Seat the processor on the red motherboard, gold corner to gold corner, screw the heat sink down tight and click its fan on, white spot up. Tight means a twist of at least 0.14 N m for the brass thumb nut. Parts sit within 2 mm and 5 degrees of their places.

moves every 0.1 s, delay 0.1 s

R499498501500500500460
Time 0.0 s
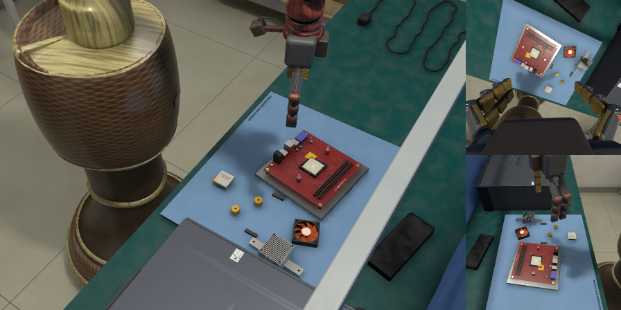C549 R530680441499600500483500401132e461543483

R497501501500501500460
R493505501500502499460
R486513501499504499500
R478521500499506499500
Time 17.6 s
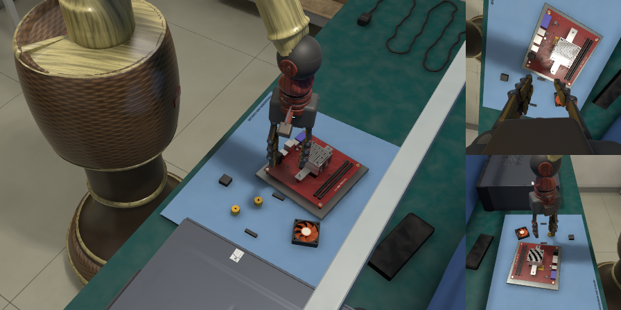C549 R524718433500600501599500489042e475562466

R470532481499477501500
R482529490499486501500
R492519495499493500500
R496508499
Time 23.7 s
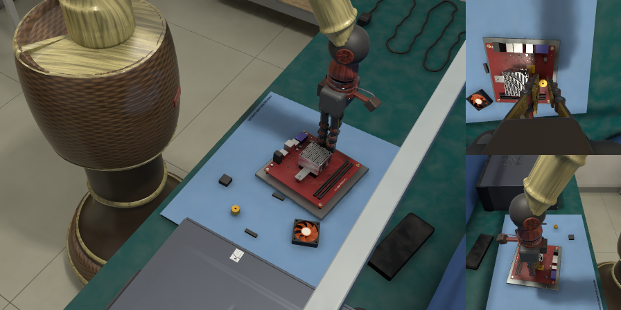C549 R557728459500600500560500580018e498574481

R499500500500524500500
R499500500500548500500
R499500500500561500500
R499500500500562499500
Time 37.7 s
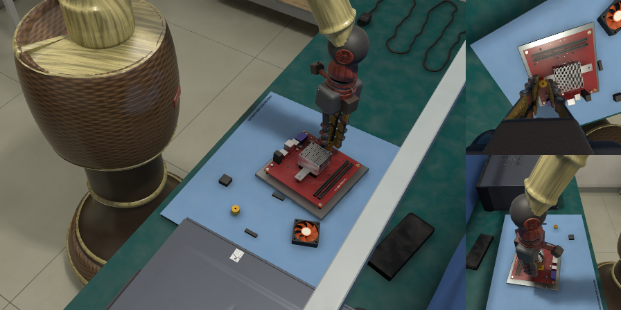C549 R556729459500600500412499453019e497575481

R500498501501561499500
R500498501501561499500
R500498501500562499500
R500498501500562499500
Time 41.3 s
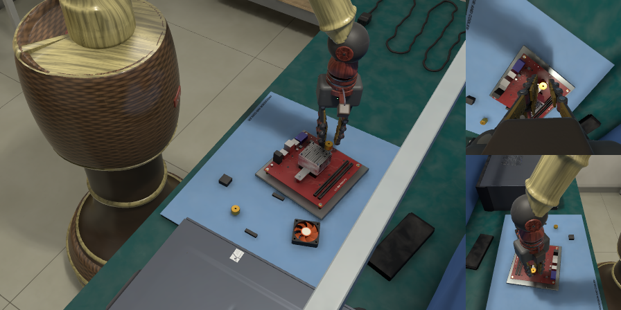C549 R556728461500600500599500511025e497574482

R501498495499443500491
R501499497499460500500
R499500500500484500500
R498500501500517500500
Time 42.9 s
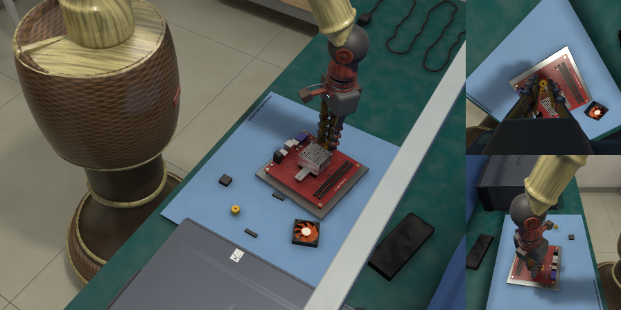C549 R556728459500600500512500401019e497575481

R499499501501563499500
R499499501500562499500
R499499501500562499500
R499499501501562499500
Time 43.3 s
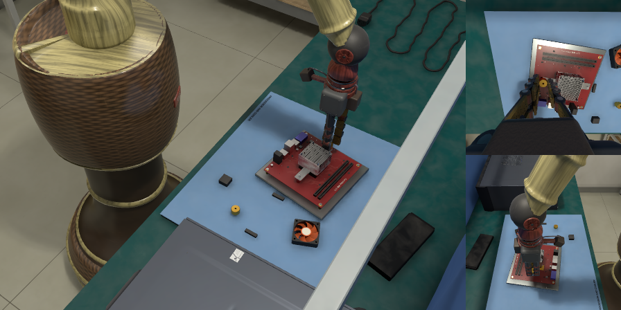C549 R556728459500600500440499420019e497575481

R499499501501562499500
R499499501501562499500
R499499501500562499500
R499499501500562499500
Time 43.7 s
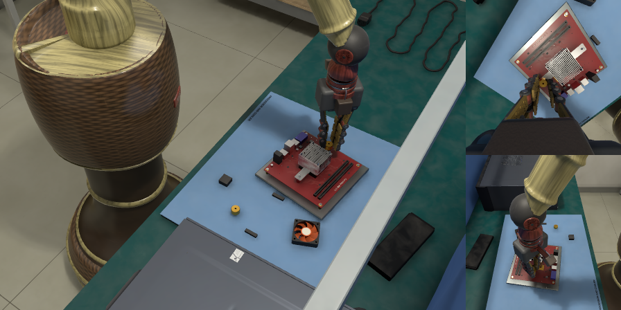C549 R556728459500600500400500495019e497575481

R500499501501561499500
R500499501501561499500
R500499501500558500510
R500499501500538500506
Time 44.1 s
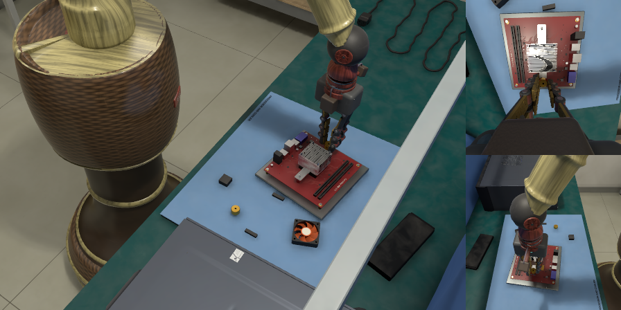C549 R556728459500600500432500573019e497575481

hold
hold
hold
hold
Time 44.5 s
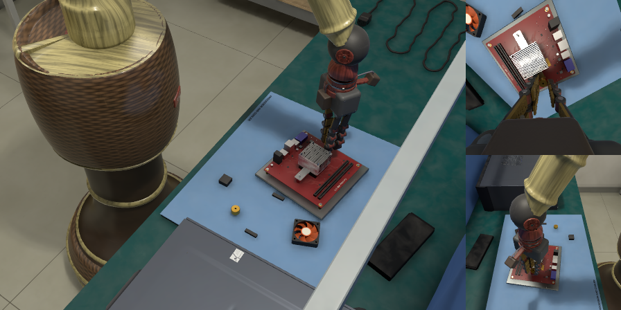C549 R556729460500600500459500591025e497575481

hold
hold
hold
R499497500500476500500
R499496500500452500500
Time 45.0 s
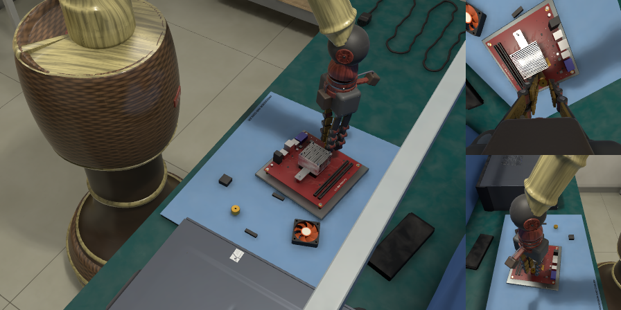C549 R556729460500600500459500591025e497575481

R499496500500439500500
R498498500500438500500
R499498500499438500500
R499498500499438500500
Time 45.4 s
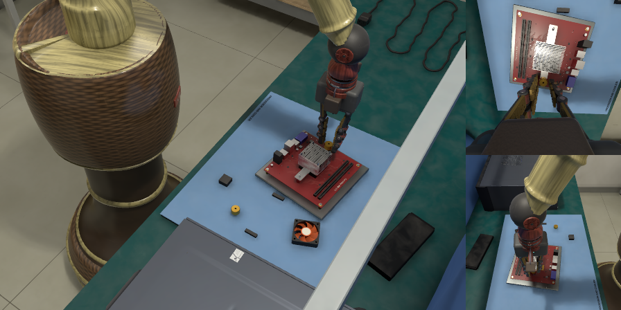C549 R556728459500600500404500528025e497574481

R499498500500437500500
R499499500500437500500
R499499500500438500500
R499499500499438500500
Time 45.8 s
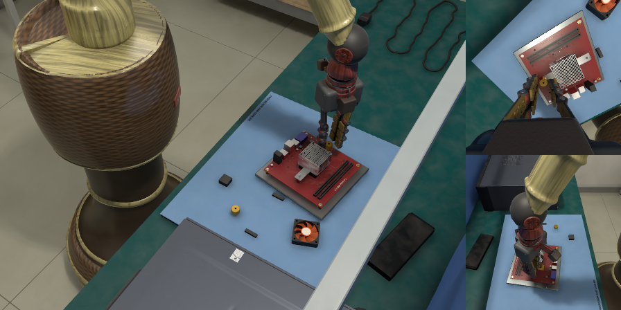C549 R556728459500600500418500443025e497574481

R499498500499438500500
R500498500499438500500
R500498500500438501500
R499499500500438501500
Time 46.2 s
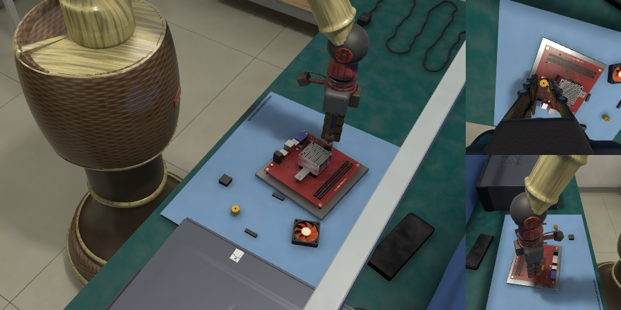C549 R557728459500600500480500402025e496574481

R499499500500438500500
R500498501499438499500
R500498503499438499500
R500498505499438500500
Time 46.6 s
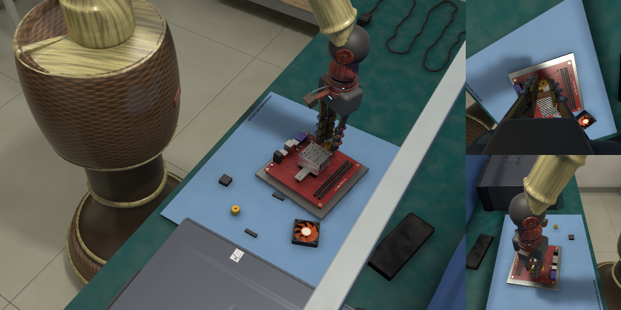C549 R557728459500600500563500422025e497574481

R499499504500438501500
R498498503500438501500
R497498500500438500500
R497498498500441499491
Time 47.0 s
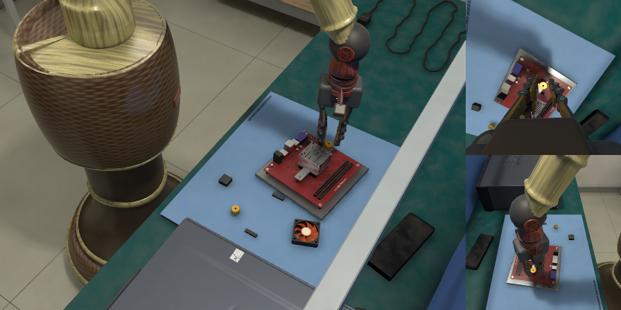C549 R557728461499600500600501499025e497574482

R498500496500459499500
R500501496500483500500
R500500498500518500500
R501499499500546500500
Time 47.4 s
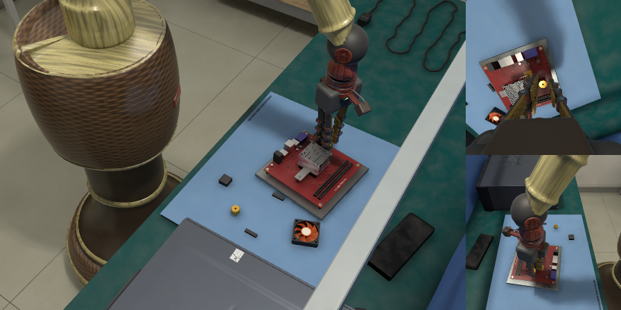C549 R556728460500600500585500552020e497575481

R501498500500560500500
R500498499500563500500
R500498499500563499495
R499498499500563499500
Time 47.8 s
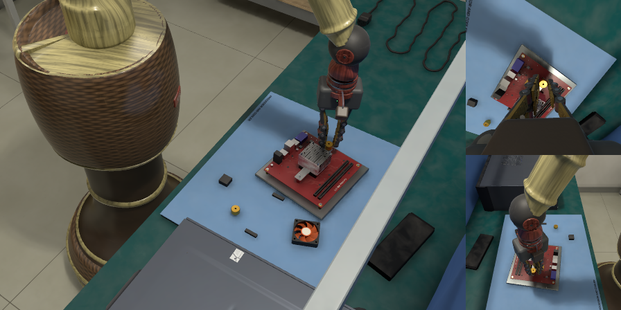C549 R557728460499600500599501483019e497575481

R499498499500563499500
R499498499500563500500
R498498500501563500500
R498498500501563500500
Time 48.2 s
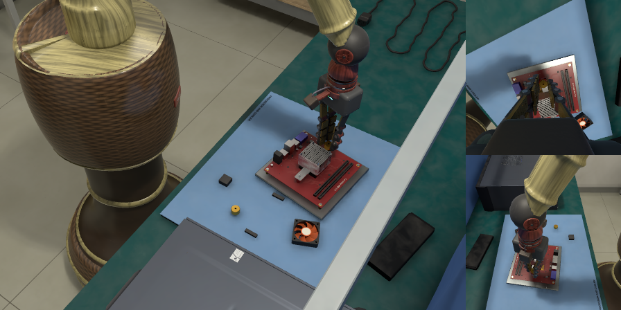C549 R557728459500600500549500413019e497575481

R498498500501563500500
R498498501501563500500
R498498501501563500500
R498498501501563500500
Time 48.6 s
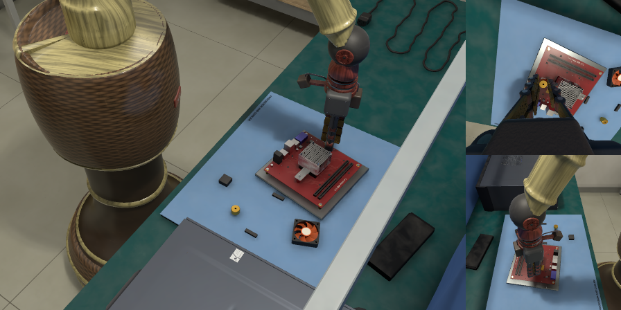C549 R557728459500600500463500407019e497575481

R498498502501563500500
R498498502501563500500
R498498502501563500500
R499498502501563499500
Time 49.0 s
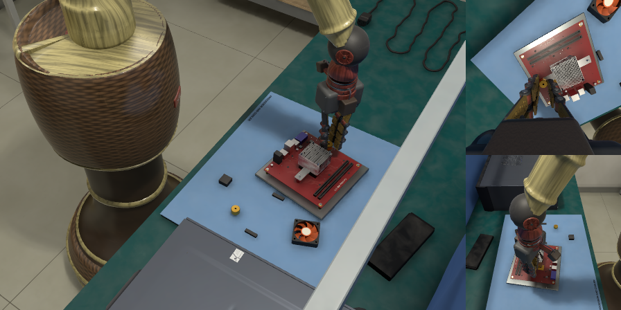C549 R556728459500600500402500481019e497575481

R499498503500563499500
R499498503500563500500
R500498503501563500500
R500498502501559499510
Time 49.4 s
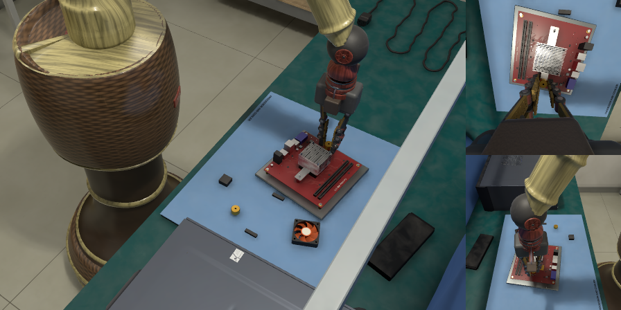C549 R556728459500600499417500556019e497575481

R500498502501538499506
R500498502500515499500
Re509500497
R500498501500500500500
